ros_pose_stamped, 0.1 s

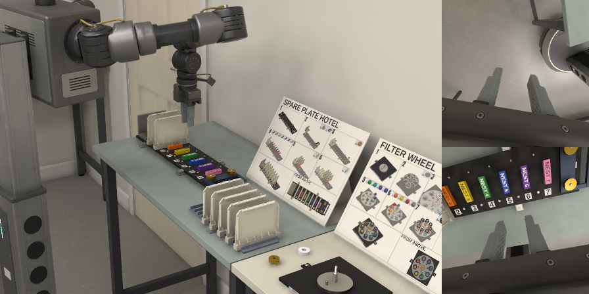R 426 -203 189, 1 1 -100, -17 -98 -1, 30. L 394 391 198, 0 0 -100, -68 -73 0, 40. Base. Camera -913 -1887 947, 62 70 -37, 75 -66 0
right_pose: {position: {x: 0.4264, y: -0.2028, z: 0.1886}, orientation: {x: -0.996, y: 0.087, z: -0.004, w: 0.006}}
right_gripper: {position: 0.0303}
left_pose: {position: {x: 0.3940, y: 0.3913, z: 0.1977}, orientation: {x: 0.930, y: -0.368, z: -0.001, w: 0.000}}
left_gripper: {position: 0.0400}
base: {forward: 0.0000, left: 0.0000, turn_left: 0.000}

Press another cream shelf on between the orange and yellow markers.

right_pose: {position: {x: 0.4013, y: -0.2630, z: 0.1815}, orientation: {x: -0.996, y: 0.088, z: -0.002, w: 0.004}}
left_pose: {position: {x: 0.3941, y: 0.3912, z: 0.1977}, orientation: {x: 0.930, y: -0.368, z: -0.001, w: 0.000}}
base: {forward: -0.0001, left: 0.0000, turn_left: 0.000}
